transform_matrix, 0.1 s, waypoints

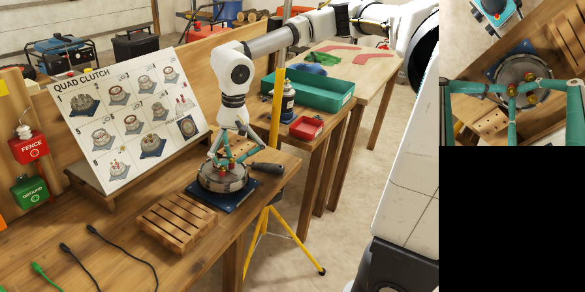R 438 -197 52, 1 -1 -100, 94 33 0, 24, tips 0 -19 168, 15 11 167, -16 9 168. Base. Camera 59 414 591, 48 -69 -54, -82 -57 0
matrix: -0.332 0.943 0.006 0.438 0.943 0.332 -0.006 -0.197 -0.008 0.004 -1.000 0.052; gripper: 0.024; thumb: 0.000 -0.019 0.168; index: 0.015 0.011 0.167; middle: -0.016 0.009 0.168
base: 0.000 0.000 0.000

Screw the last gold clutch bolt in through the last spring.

matrix: -0.671 0.742 0.006 0.437 0.742 0.671 -0.003 -0.197 -0.006 0.003 -1.000 0.051; gripper: 0.014; thumb: 0.000 -0.013 0.168; index: 0.012 0.006 0.168; middle: -0.012 0.006 0.168
